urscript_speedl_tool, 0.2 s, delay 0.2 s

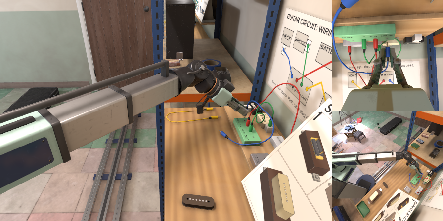R 264 430 692, 79 61 1, -1 -1 100, 11. Base. Camera 510, -1 53 85, 100 1 0

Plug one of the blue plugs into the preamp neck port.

speedl(in_tool([0.000, 0.000, 0.000, 0.00, 0.00, 0.00]), a=5)
rq_move(255)
set_base([0.000, 0.000, 0.00])
